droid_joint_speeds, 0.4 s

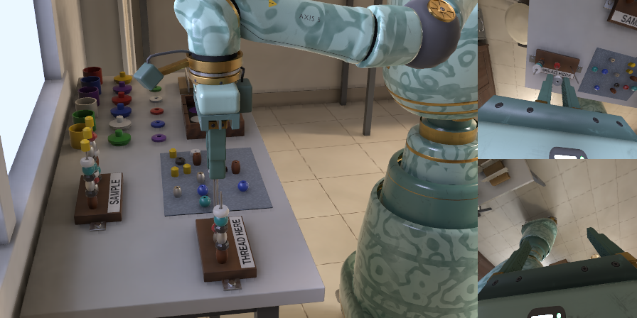R joints 2 120 20 136 -88 90 -157, 334 -307 276, 0 0 -100, 0 -100 0, 110. L joints 62 57 -28 62 106 -130 44, 515 570 138, 1 0 -100, 12 -99 0, 19. Torso joints 282. Camera 501 1329 520, -2 -90 -44, -100 2 -1

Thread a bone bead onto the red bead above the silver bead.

[0.00, 0.00, 0.00, 0.00, 0.00, 0.00, 0.00, 0.00, -0.02, -0.02, 0.01, -0.03, -0.04, 0.04, -0.04, 1.00, 0.000]
